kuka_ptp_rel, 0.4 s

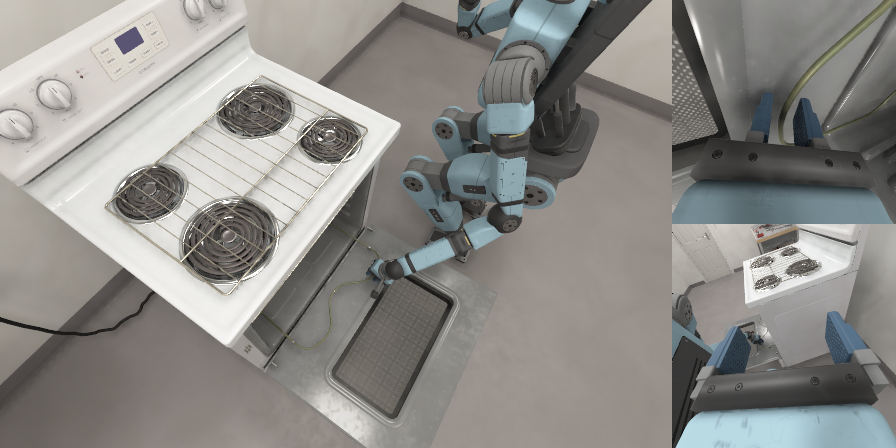R joints 43 16 -20 139 -108 73 9, 398 -55 818, 23 97 -13, 97 -23 -4, 94. L joints -30 12 39 74 58 -47 -157, 144 643 30, 42 -1 -91, 91 -4 42, 28. Torso joints 145. Camera 24 1168 1354, 25 -42 -87, -83 -55 3

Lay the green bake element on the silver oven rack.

R: PTP_REL {A1 0.01, A2 -0.01, A3 -0.03, A4 -0.05, A5 -0.01, A6 0.00, A7 -0.02}
L: PTP_REL {A1 -3.40, A2 -0.33, A3 1.12, A4 5.77, A5 -1.66, A6 -0.97, A7 3.64}
L: GRIP(32.3)
